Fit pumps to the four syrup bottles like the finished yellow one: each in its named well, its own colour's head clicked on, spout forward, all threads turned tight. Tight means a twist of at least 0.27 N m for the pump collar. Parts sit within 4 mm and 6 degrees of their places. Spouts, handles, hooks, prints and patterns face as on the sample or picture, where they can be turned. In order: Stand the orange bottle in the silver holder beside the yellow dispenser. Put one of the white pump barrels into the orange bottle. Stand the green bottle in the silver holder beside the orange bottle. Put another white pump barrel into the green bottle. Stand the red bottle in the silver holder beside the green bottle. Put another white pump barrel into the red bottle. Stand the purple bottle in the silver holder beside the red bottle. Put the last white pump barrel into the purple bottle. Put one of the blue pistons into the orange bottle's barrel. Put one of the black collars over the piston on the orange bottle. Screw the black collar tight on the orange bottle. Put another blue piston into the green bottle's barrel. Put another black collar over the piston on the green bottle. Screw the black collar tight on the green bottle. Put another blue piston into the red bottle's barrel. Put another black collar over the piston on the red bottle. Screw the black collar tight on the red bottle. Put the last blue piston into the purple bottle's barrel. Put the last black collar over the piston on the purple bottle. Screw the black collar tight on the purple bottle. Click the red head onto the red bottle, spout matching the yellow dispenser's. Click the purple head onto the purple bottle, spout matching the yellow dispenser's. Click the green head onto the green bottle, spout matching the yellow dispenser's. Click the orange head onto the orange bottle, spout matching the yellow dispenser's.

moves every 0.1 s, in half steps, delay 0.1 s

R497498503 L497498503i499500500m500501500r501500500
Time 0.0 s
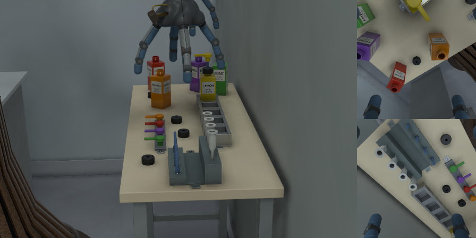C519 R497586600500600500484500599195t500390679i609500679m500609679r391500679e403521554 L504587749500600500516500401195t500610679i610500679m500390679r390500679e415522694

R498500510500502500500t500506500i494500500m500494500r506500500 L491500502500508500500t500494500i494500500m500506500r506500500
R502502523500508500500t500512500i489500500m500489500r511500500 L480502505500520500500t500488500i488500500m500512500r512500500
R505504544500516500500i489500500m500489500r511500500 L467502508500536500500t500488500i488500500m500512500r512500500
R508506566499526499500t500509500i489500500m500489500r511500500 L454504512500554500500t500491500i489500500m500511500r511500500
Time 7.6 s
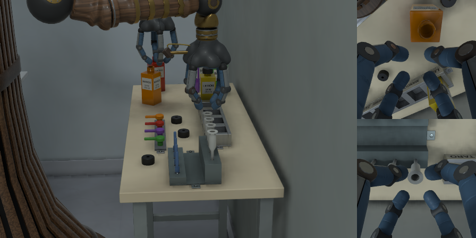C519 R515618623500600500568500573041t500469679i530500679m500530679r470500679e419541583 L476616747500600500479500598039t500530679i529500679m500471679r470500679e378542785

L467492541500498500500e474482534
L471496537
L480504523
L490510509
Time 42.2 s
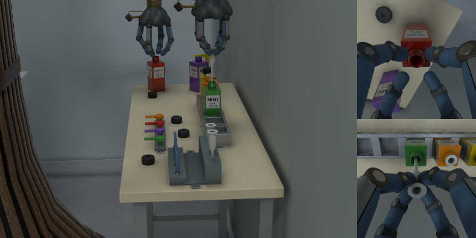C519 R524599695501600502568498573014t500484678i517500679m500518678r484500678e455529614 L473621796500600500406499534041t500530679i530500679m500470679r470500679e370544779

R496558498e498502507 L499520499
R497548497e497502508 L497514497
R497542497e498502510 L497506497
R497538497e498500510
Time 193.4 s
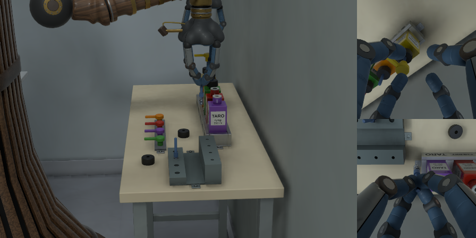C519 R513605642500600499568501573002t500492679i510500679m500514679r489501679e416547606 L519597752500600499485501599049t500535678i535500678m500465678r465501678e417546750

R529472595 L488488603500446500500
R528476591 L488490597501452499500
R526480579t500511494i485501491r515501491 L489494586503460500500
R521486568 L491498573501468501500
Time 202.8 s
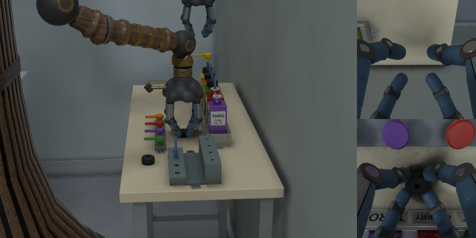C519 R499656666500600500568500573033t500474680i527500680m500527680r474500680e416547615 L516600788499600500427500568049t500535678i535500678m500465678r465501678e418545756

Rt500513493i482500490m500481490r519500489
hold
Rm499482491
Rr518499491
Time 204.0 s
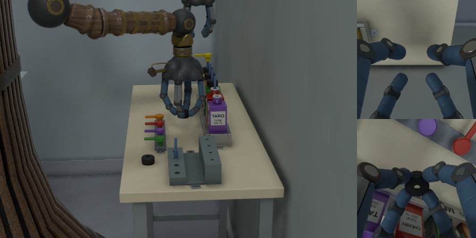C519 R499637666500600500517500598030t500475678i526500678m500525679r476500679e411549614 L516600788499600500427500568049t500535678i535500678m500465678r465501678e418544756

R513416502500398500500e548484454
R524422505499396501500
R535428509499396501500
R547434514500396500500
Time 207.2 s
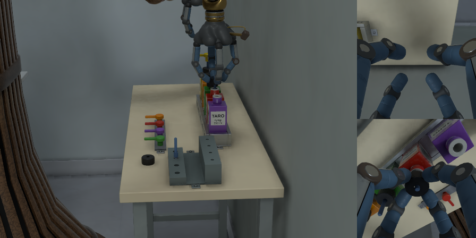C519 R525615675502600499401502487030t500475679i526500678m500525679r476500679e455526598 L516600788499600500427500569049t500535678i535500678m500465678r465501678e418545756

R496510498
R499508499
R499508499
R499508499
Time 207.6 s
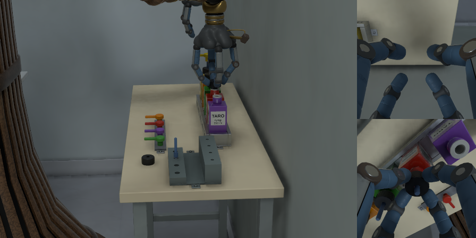C519 R525617675502600499401501487030t500475679i526500678m500525679r476500679e455526599 L516600788499600500427500568049t500535678i535500678m500465678r465501678e418545756

R496510498
R496510498
R497508500
R499508499
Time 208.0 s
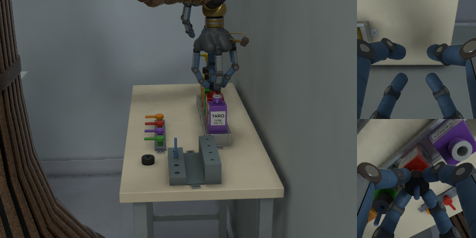C519 R525620675502600499401502487030t500476679i526500678m500525679r476500679e454527600 L516600788499600500427500568049t500535678i535500678m500465678r465501678e418545756

R499508499
R497506497
hold
L499498499
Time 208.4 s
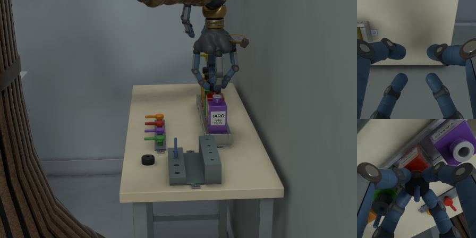C519 R525620675502600499401502487030t500476678i526500678m500525678r476500679e455527600 L516600788499600500427500569049t500535678i535500678m500465678r465501678e418544756

hold
Ri483500491m499483492
R497504497500510500500
R497504497501524501500
R497502497501532501500
R497502497501536501500
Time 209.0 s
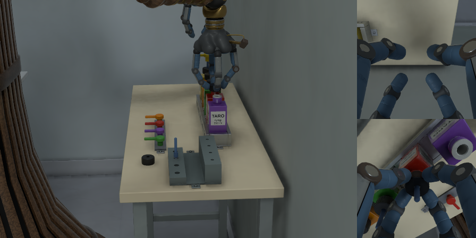C519 R525620675501600499400501495030t500476678i526499678m500525678r476500679e454527601 L516600788499600500427500568049t500535678i535500678m500465678r465501678e418544756

R499502499501558501500
R499502499500588500500
R496502498500604500500
R496502498500608500500e480518526
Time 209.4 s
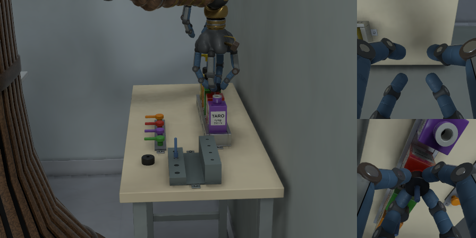C519 R525620675500600500408500539030t500476678i526500678m500526679r476500679e450531604 L516600788499600500427500569049t500535678i535500678m500465678r465501678e418545756

R497502500500608500500
R499502499500608500500
R497502497500606500500
R497502497499604499500
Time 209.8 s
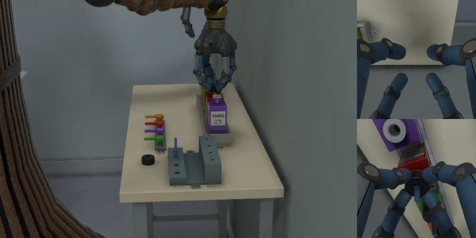C519 R525621675500600500475499597030t500476678i526499678m500526679r476500679e443536611 L516600788499600500427500568049t500535678i535500678m500465678r465501678e418545756

R499502499499604499500
R499502499500602500500
R499502499500602500500
R499502499500604500500e495504518
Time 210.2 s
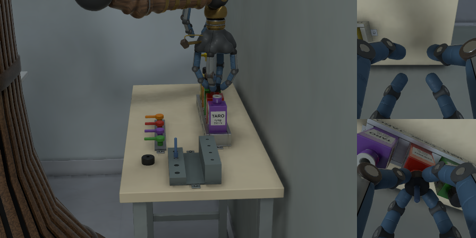C519 R525621675500600500550500587030t500476678i526499678m500525679r476500679e439539616 L516600788499600500427500568049t500535678i535500678m500465678r465501678e418545756

R499502499500604500500
R499502499500602500500
R499502499499602499500
R499502499499602499500i483501491m497483491r517498491
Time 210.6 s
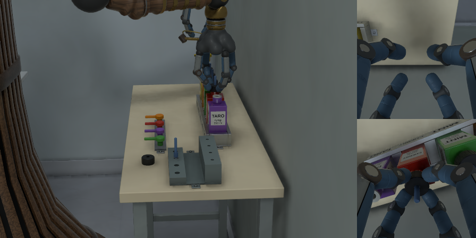C519 R525621675499600500596501527030t500475678i526499678m500525679r476500679e436540620 L516600788499600500427500569049t500535678i535500678m500465678r465501678e418545756

R499502499500602500500
R499502499501600499500
R499502499500600497500e498500510
R499502499499598499500
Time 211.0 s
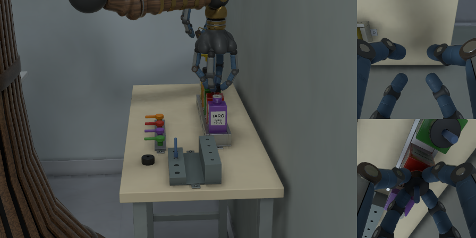C519 R525621675499600500592501461030t500475678i525500678m499525678r475499679e435541623 L516600788499600500427500568049t500535678i535500678m500465678r465501678e418545756

R500502497500598500500
R500502497501598499500m499484492r518500491
R497502497501598499500
R497502497499598499500
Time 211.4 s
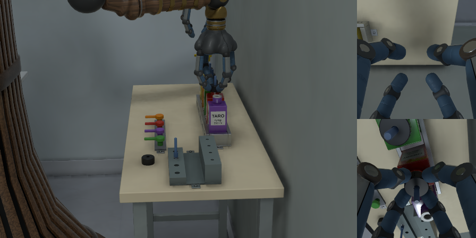C519 R525621675499600500542500409030t500475678i525500678m499525678r475499679e433541625 L516600788499600500427500568049t500535678i535500678m500465678r465501678e418544756

R499502499499598499500
R500502497500576500500
R499502496500538500500
hold
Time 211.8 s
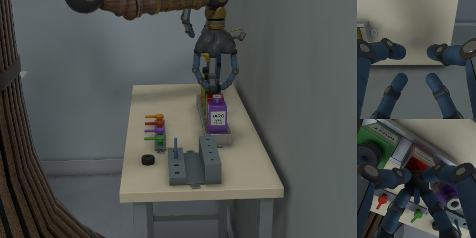C519 R525621675499600500476500403030t500475678i525500678m499525678r475500679e432542628 L516600788499600500427500568049t500535678i535500678m500465678r465501678e418544756

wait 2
R500498497t500506497i492500496m500491496r509500496
R500496497t500501500i499500500m500499500r501500500
Rt500499500i501500500m500501500r499500500
R499496499t500498500i501500500m500502500r499500500
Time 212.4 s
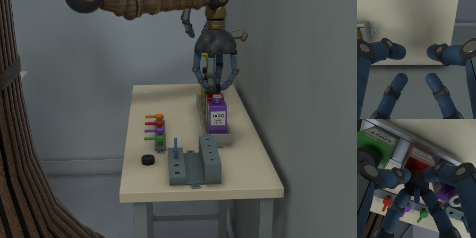C519 R525621675499600500472500404031t500475679i526500678m499526679r475500679e432542628 L516600788499600500427500568049t500535678i535500678m500465678r465501678e418545756

R497494497t500498499i502500499m500502499r498500499
R497494497501494499500t500498499i502500499m500502499r498500499
R499492499501458499500t500496500i505500500m500504500r494500499
R496492498500420500500i504500501
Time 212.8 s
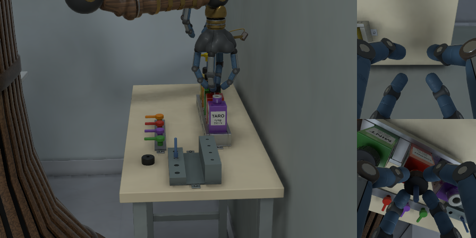C519 R525620675500600500473500404036t500472678i528500678m499528678r472500679e431542628 L516600788499600500427500569049t500535678i535500678m500465678r465501678e418545756

R497494497500404500500t500497501r496500500e516494485
R499494496500402500500r499500500
R499494496500402500500t500499500
R497496500500402500500
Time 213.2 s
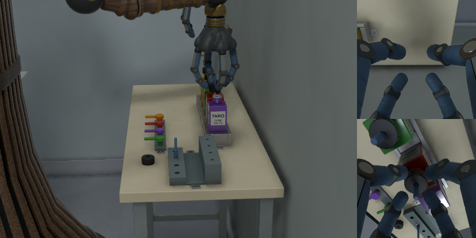C519 R525619674500600500539500408043t500469679i531500678m499531679r467500679e433541625 L516600788499600500427500568049t500535678i535500678m500465678r465501678e418545756

R497498500500402500500
R497498497500402500500
R497500497500402500500e518494481
R497500497500402500500
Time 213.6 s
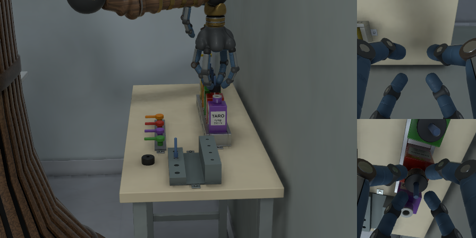C519 R525619675500600500591500460044t500468679i532500679m499532679r467500679e434541623 L516600788499600500427500569049t500535678i535500678m500465678r465501678e418545756

R499498496500402500500
R499498499501402501500
R497498497501402501500
R497498497500402500500
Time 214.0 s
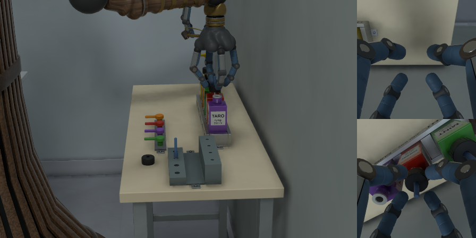C519 R525619675500600500594500533044t500468679i532500679m499532679r467500679e436540619 L516600788499600500427500568049t500535678i535500678m500465678r465501678e418545756

R497498497500400500500e522486480
R497498497500398500500
R497500497500398500500
R499500499500398500500
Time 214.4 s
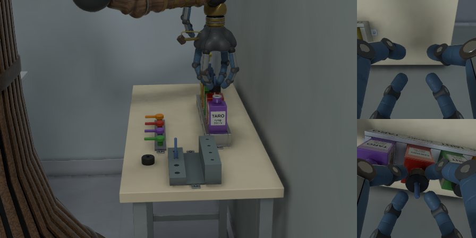C519 R525619674500600500545500589044t500468679i532500679m499532679r467500679e439538614 L516600788499600500427500568049t500535678i535500678m500465678r465501678e418544756

R499498499500398500500e528484475
R496498498500398500500
R497498497500398500500
R497498497500396500500
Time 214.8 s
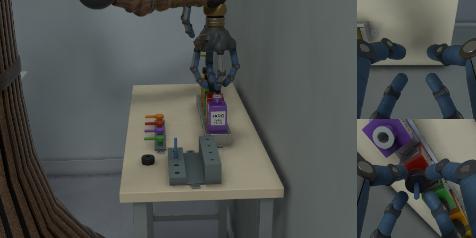C519 R525619674500600500468501595044t500468679i532500679m499532679r467500679e443536609 L516600788499600500427500569049t500535678i535500678m500465678r465501678e418545756

R497500497500396500500
R499502499500394500500e537472475
R497506497500394500500
R497510497501394501500
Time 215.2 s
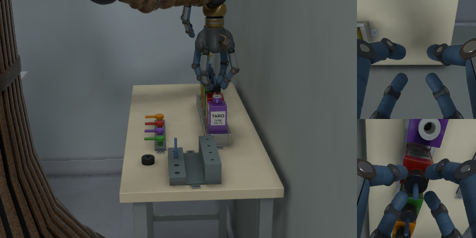C519 R525619674501600499410501543044t500468679i532500679m499532679r467500679e449532604 L516600788499600500427500568049t500535678i535500678m500465678r465501678e418545756

R496510498501406501500
R499504499500448500500
R499500499500484500500
hold
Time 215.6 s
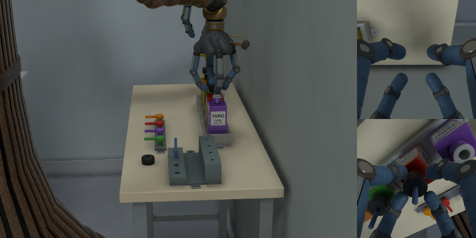C519 R525622674500600499402500481044t500468679i532500679m499532679r467500679e455527600 L516600788499600500427500568049t500535678i535500678m500465678r465501678e418545756

hold
Rt500504500i497500500m501496500r503500500
Rt500505500i496500500m501495500r504500500
Rt500505500i496500500r504500500
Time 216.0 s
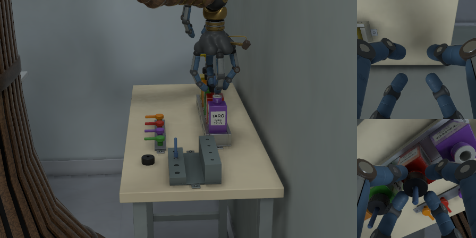C519 R525622674500600500402500480041t500470679i531500679m500530679r469500679e455527600 L516600788499600500427500568049t500535678i535500678m500465678r465501678e418545756

Rt500505500i495500500m500495500r504500500
Rt500501500i496500500m500495500r504500500
Ri495500500m500495500r505500500
Rt500499499i495500500m500500499r500501500
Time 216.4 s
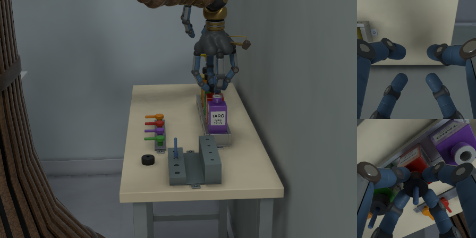C519 R525622674500600500402500480033t500473679i526500679m500526680r472500679e455527600 L516600788499600500427500569049t500535678i535500678m500465678r465501678e418545756

Rt500506498i495500498m500494497r505500498
Rt500511496i489501494m500488494r511500494
Rt500512495i487501492m500485492r515500492
R497498497501514499500t500509496i489500494m500487494r513500494
R496498498501554499500
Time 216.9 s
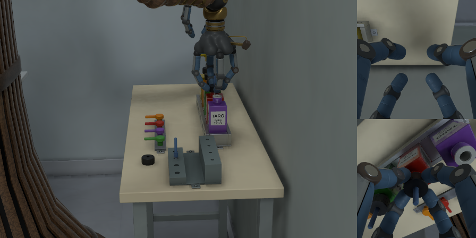C519 R525622674500600500402500481031t500475679i524500678m500525679r474500678e455527600 L516600788499600500427500568049t500535678i535500678m500465678r465501678e418545756

R496498498500590500500
R497498497500604500500t500510495i488500494m499486493r513499494
R499498499500606500500t500511495i486500493m499484492r515499493
R499498499500606500500t500512494i484500492m499482491r517499492e483514526
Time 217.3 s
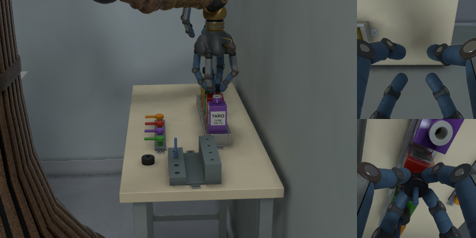C519 R525622674500600500411500546031t500475679i524500678m501525679r474500678e449532604 L516600788499600500427500568049t500535678i535500678m500465678r465501678e418545756

R499498499500604500500
R497498497500604500500
R496498498500606500500i484500491
R499498499500604500500
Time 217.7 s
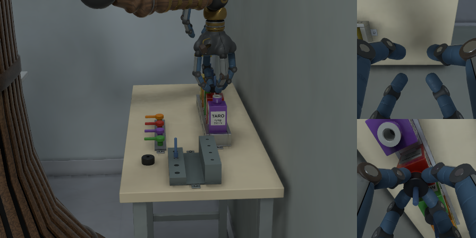C519 R524622674500600500482500598030t500475679i524500678m501525679r474500678e442537611 L516600788499600500427500568049t500535678i535500678m500465678r465501678e418545756

R499498499500600500500
R497498497499600499500
R497498497499600499500
R499498499500600500500e496502517
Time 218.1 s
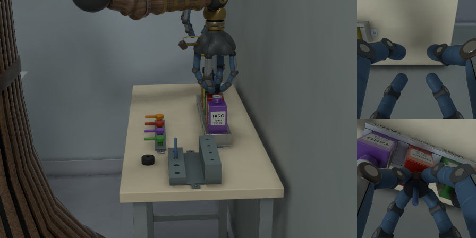C519 R524622674500600500547500588030t500475679i524500678m501525679r474500678e439539615 L516600788499600500427500568049t500535678i535500678m500465678r465501678e418545756

R497498500500600500500
R497498497500600500500
R497498497501600499500
R497498497501600499500
